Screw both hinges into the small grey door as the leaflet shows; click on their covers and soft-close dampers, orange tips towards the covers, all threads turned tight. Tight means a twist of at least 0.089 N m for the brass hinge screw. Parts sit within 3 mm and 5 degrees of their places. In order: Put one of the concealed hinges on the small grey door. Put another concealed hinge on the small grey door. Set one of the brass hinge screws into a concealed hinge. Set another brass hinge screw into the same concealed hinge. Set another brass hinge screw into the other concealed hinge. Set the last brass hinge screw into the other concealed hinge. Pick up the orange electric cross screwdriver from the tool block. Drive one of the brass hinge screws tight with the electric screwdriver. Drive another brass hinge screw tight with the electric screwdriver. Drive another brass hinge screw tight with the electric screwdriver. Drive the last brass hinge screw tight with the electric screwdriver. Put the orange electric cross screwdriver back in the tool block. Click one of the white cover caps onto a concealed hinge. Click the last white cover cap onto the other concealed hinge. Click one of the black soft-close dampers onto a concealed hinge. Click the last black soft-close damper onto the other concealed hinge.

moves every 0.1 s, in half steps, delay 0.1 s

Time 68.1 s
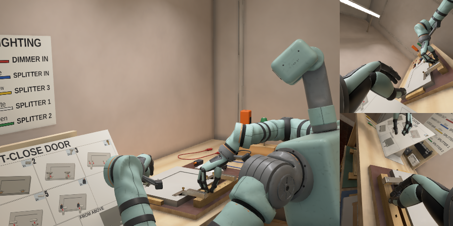C509 R528613560493600500400493497001t513533605i518545605m503548605e606576614 L481590522513577563486564425022t513478604i518444605m504443606e499623434

R502482499
R497466500500498500500e494488499
R477462499500492500500
R456468497500488500500
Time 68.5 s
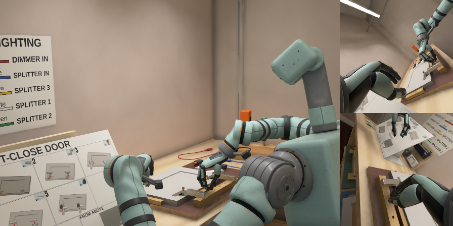C509 R527609560494600500400493495001t513533604i518545605m503548605e605574613 L481590522513577563486564425022t513478604i518444605m504443606e499623434

R436478496501482502500
R424492497500480503500
R428498499498480501500
R437498498500482503500
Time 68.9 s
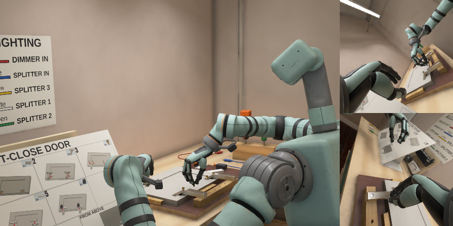C509 R514606559494600499401494484001t513533604i518545605m503548605e597574609 L481590522513577563486564425022t513478604i518444605m504443606e498623434

R452502497500486503500
R464508498501490502500
R479514498501494502500
R494516499
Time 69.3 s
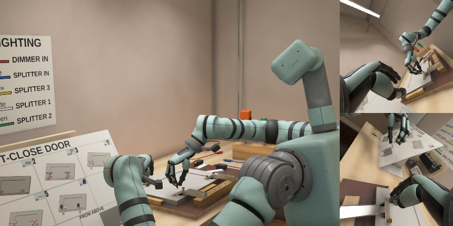C509 R502607559494600498404494473001t513533604i518545605m503548605e589576604 L481590522513577563486564425022t513478604i518444605m504443606e498623434

R500510500
hold
hold
R504496499
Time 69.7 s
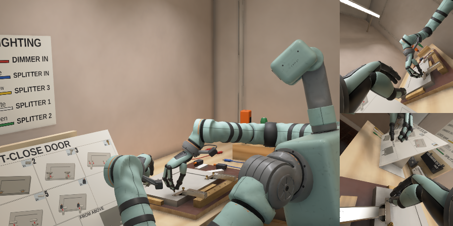C509 R501610558494600498404493472001t513533604i518545605m503548605e589578603 L481590522513577563486564425022t513478604i518444605m504443606e499623434

R504496499500502500500
R503498500500512500500
R502498499501524502500
R503498498501538502500
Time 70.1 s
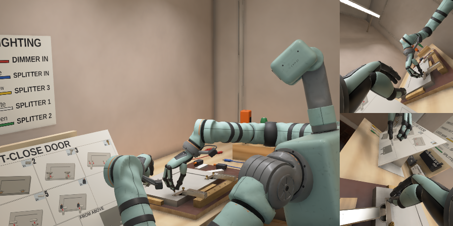C509 R500610558493600499402493481001t513533604i518545605m503548605e588577603 L481590522513577563486564425022t513478604i518444605m504443606e499623434

R503500498500548500500
R503500498500552500500
R503498498500550500500
R502498499501542502500
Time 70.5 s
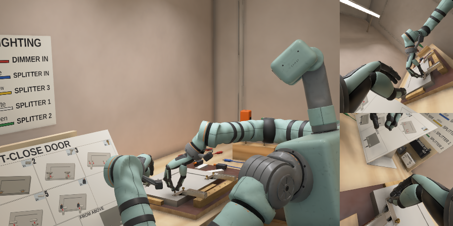C509 R501610558493600501401493514001t513533604i518545605m503548605e586574601 L481590522513577563486564425022t513478604i518444605m504443606e499623434

R503500498501536502500
R503498498500528500500
R502498499500518500500
R502496499500510500500
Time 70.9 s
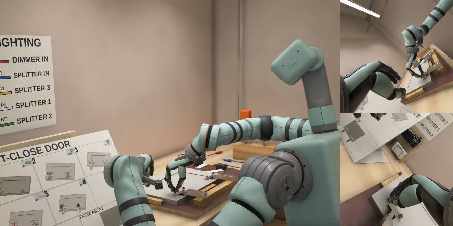C509 R501611558493600503408493538001t513533604i518545605m503548605e582571598 L481590522513577563486564425022t513478604i518444605m504443606e498623434

hold
hold
hold
R504500499
R503502498
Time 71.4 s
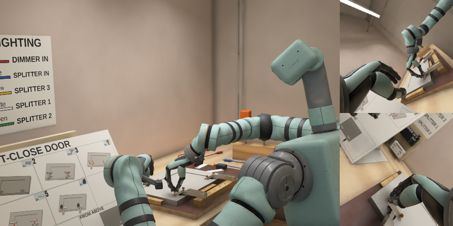C509 R501611558494600503409493540001t513533604i518545605m503548605e581570597 L481590522513577563486564425022t513478604i518444605m504443606e498623434

R502502499
R503502500
hold
R504500499
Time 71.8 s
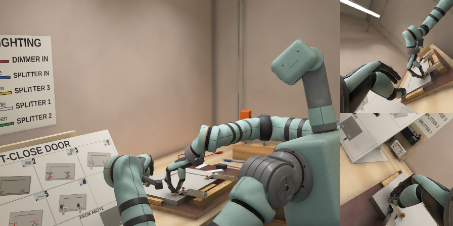C509 R500612558494600503409493540001t513533604i518545605m503548605e581571597 L481590522513577563486564425022t513478604i518444605m504443606e498623434

hold
hold
hold
hold
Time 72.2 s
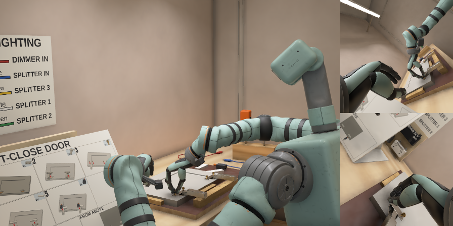C509 R501612558494600503409493540001t513533604i518545605m503548605e581571597 L481590522513577563486564425022t513478604i518444605m504443606e498623434

R502498499
hold
R503500500
hold
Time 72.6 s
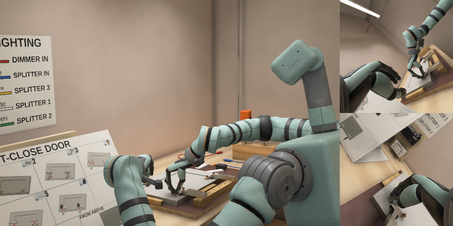C509 R500613558494600503409493540001t513533604i518545605m503548605e581571597 L481590522513577563486564425022t513478604i518444605m504443606e498623434

hold
hold
hold
R503498500
R503500500
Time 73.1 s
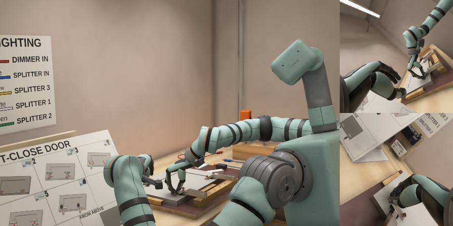C509 R500613558494600503409493540001t513533604i518545605m503548605e581571597 L481590522513577563486564425022t513478604i518444605m504443606e498623434

R503500500
hold
R503498500
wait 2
Rt499502500
Rt500501500m500499500
Rt500499500i500501500m500501500
Ri500502500m500502500
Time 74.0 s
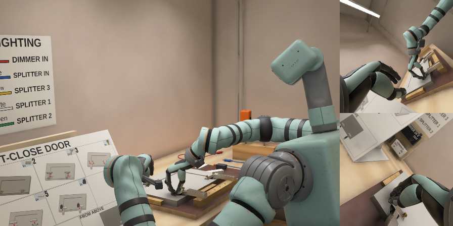C509 R500613558494600503409493540002t513532605i518545605m503548605e581572597 L481590522513577563486564425022t513478604i518444605m504443606e498623434

Rt500498500i500503500m500503500
Rt500498500i500503500m500503500
Rt500493500i500507500m500506500
Rt500494499m500503500
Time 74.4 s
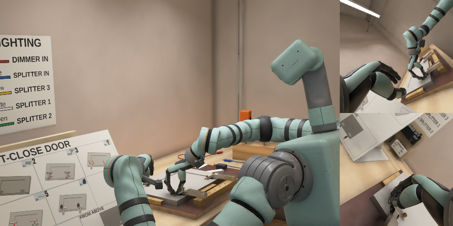C509 R500613558494600503409493540009t513529605i518549605m503552605e581572597 L481590522513577563486564425022t513478604i518444605m504443606e498623434

hold
hold
hold
hold
hold
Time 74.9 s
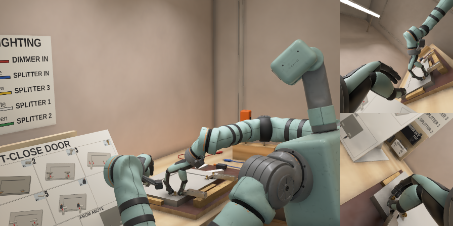C509 R500613558494600503409493540017t513525604i518554605m503554605e581572597 L481590522513577563486564425022t513478604i518444605m504443606e498623434

R503478500t499493500i500507500m500506500
R504458502t499488501i500512500m500512500
R512442511t500484500i500516500m500516500
R522434528t500482500i500517500m500518500
